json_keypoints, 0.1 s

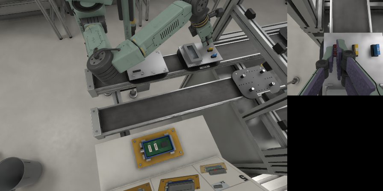R 285 543 69, -20 54 -82, 94 35 -1, 4. Base. Camera 834 279 568, -43 -1 -90, -9 100 4
{"arm": {"points": [309.7, 478.3, 167.7, 273.9, 538.5, 69.6, 296.4, 546.8, 69.4]}, "base": [0.0, 0.0, 0.000]}

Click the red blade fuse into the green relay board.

{"arm": {"points": [309.7, 478.3, 170.8, 275.8, 539.2, 72.6, 294.6, 546.1, 72.4]}}
